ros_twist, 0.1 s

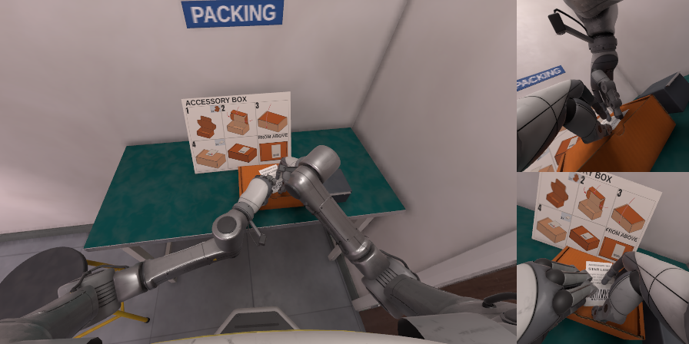R 555 -98 101, -8 30 -95, 100 -1 -8, 31, tips 13 18 134, 16 83 136, 7 47 80, -11 44 71. L 535 -71 105, 62 -39 -68, -57 37 -74, 4, tips 16 -36 134, 17 -65 135, 7 -47 81, -11 -44 71. Base. Head -3 50. Camera 130 -4 675, 64 -3 -77, -5 -100 0

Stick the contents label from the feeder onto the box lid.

right_twist: {linear: {x: 0.000, y: 0.000, z: 0.000}, angular: {x: 0.00, y: 0.00, z: 0.00}}
right_gripper: {position: 0.033}
right_thumb: {thumb_x: 0.000, thumb_y: 0.000, thumb_z: 0.000}
right_index: {index_x: 0.000, index_y: 0.000, index_z: 0.000}
right_middle: {middle_x: 0.000, middle_y: 0.000, middle_z: 0.000}
right_ring: {ring_x: 0.000, ring_y: 0.000, ring_z: 0.000}
left_twist: {linear: {x: 0.006, y: -0.015, z: 0.007}, angular: {x: 0.00, y: 0.00, z: 0.00}}
left_gripper: {position: 0.003}
left_thumb: {thumb_x: 0.000, thumb_y: 0.000, thumb_z: 0.000}
left_index: {index_x: 0.000, index_y: 0.000, index_z: 0.000}
left_middle: {middle_x: 0.000, middle_y: 0.000, middle_z: 0.000}
left_ring: {ring_x: 0.000, ring_y: 0.000, ring_z: 0.000}
cmd_vel: {linear: {x: 0.000, y: 0.000}, angular: {z: 0.00}}
head: {pan: 0.00, tilt: 0.00}
